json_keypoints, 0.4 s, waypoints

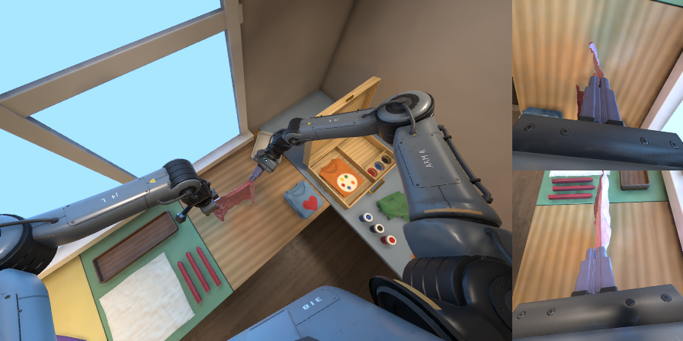R 463 -125 267, -22 74 -64, 93 36 9, 2. L 415 78 286, 0 0 -100, 97 23 0, 2. Base. Head -25 67. Camera 213 -25 965, 36 -17 -92, -42 -91 0
{"right": {"points": [489.6, -212.9, 343.5, 452.6, -128.5, 265.8, 473.0, -120.7, 267.7]}, "left": {"points": [414.6, 78.4, 406.3, 425.2, 80.8, 286.3, 403.9, 75.8, 286.4]}, "base": [0.0, 0.0, 0.000], "head": [-0.429, 1.162]}

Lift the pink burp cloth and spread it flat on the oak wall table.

{"right": {"points": [495.7, -211.1, 315.6, 459.3, -127.1, 237.4, 477.9, -120.0, 239.0]}, "left": {"points": [421.7, 77.7, 395.0, 431.4, 79.9, 275.0, 412.0, 75.3, 275.0]}, "base": [0.0, -0.1, 0.000]}
